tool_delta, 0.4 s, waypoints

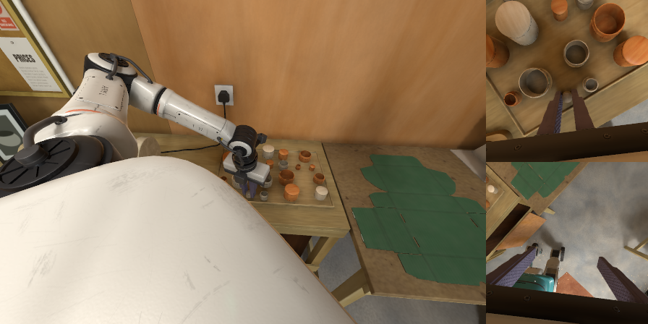R 380 81 -79, 0 100 0, 55 0 -84, 128. L 21 545 414, 8 98 16, 89 0 -46, 20. Base. Head 57 44. Camera 1358, 0 69 72, 100 0 0

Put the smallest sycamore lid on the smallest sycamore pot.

R500500500 L504499485500500501481 B501500500
